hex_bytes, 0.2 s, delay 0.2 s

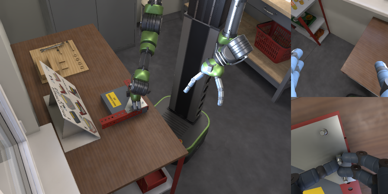R -9 1166 971, 0 100 -2, 31 -2 -95, 0, tips 0 -10 128, 12 12 131, -12 3 128. L 271 817 753, -27 77 -59, -85 11 52, 126, tips 0 75 145, 12 -74 147, -12 -74 147. Base. Camera 1229, 3 74 67, 100 -4 0

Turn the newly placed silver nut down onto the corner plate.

7F88018038017FF816F528007CF807800834808800825801800800800800800800000800800800800800800800800800800800800
